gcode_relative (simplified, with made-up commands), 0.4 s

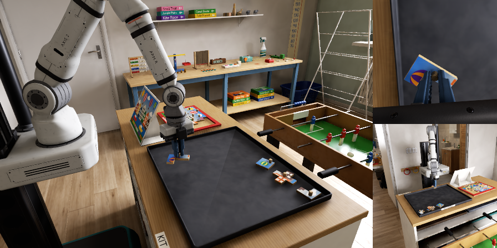R 446 -168 82, 0 0 -100, 99 16 0, 10. Base. Camera 235 -861 536, 30 85 -42, 93 -36 -5

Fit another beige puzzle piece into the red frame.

G91 G1 X46.0 Y61.9 Z-0.1 A0.2 B0.1 C-26.3 S0.3
